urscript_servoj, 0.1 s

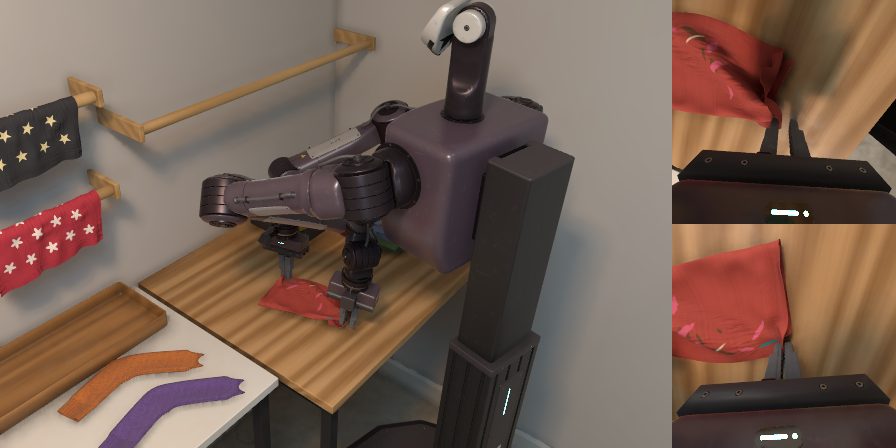R joints 78 -16 -112 54 -67 5 48, 443 132 815, -5 4 -100, 91 41 -3, 3. L joints 72 30 -123 136 -75 -48 137, 198 134 827, 14 2 -99, -86 -49 -13, 14. Torso joints 770. Base. Camera -626 895 1822, 63 -55 -54, -64 -77 3
servoj([1.3639, -0.2785, -1.9558, 0.9370, -1.1633, 0.0901, 0.8414]) # right
rq_move(249) # right
servoj([1.2560, 0.5224, -2.1489, 2.3798, -1.3102, -0.8458, 2.3888]) # left
rq_move(223) # left
set_torso([0.770])
set_base([0.000, 0.000, 0.0000])

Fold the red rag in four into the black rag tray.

servoj([1.3602, -0.2785, -1.9580, 0.9348, -1.1608, 0.0897, 0.8406]) # right
rq_move(255) # right
servoj([1.2592, 0.5215, -2.1453, 2.3831, -1.3160, -0.8410, 2.3949]) # left
